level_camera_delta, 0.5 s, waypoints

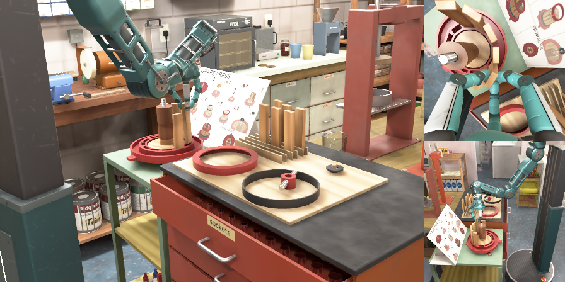R -92 366 1465, 1 99 15, 91 5 -40, 10, tips 0 -18 152, 9 5 150, -10 6 150. Base. Camera 481, -1 32 95, 100 4 0

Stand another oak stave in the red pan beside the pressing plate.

R500508500498501503490t500517491i496490496m501491497
